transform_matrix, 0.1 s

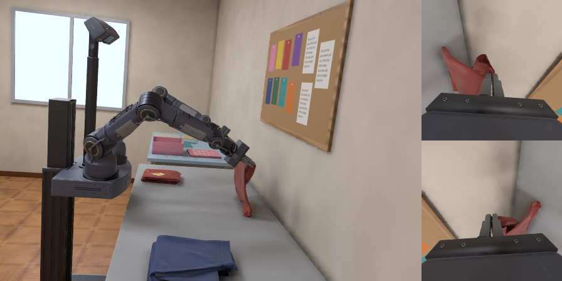R 736 -232 297, 82 30 -49, -52 0 -86, 4. L 738 220 297, 81 -31 -49, 52 0 86, 3. Base. Camera 361 -1756 642, 12 98 -16, 99 -10 10
right matrix: 0.257 -0.518 0.816 0.736 -0.953 0.004 0.302 -0.232 -0.160 -0.856 -0.492 0.297; gripper: 0.004
left matrix: 0.265 0.516 0.815 0.738 0.951 0.003 -0.311 0.220 -0.163 0.857 -0.489 0.297; gripper: 0.003
base: 0.000 0.000 0.000

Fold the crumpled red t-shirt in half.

right matrix: 0.240 -0.561 0.792 0.708 -0.956 0.007 0.294 -0.232 -0.170 -0.828 -0.535 0.273; gripper: 0.000
left matrix: 0.248 0.557 0.792 0.710 0.954 0.000 -0.299 0.219 -0.166 0.830 -0.532 0.272; gripper: 0.000
